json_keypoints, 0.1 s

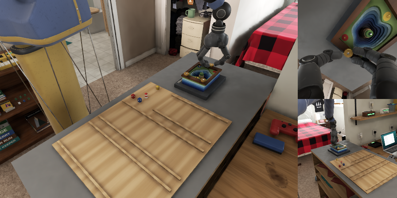R 858 202 939, 0 1 -100, -92 -38 0, 24, tips 0 -24 158, 15 23 160, -15 22 160. Camera 953 -728 1438, -35 69 -63, 91 42 -4
{"arm": {"points": [858.0, 200.6, 1058.8, 878.5, 209.9, 938.9, 837.9, 193.1, 938.7], "thumb": [0.0, -24.1, 158.3], "index": [15.2, 22.6, 160.3], "middle": [-15.2, 22.1, 159.8]}}

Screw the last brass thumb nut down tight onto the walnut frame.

{"arm": {"points": [858.1, 201.0, 1058.3, 871.9, 213.5, 938.3, 843.7, 190.7, 938.2], "thumb": [0.0, -19.1, 158.3], "index": [15.2, 17.6, 160.3], "middle": [-15.2, 17.1, 159.8]}}
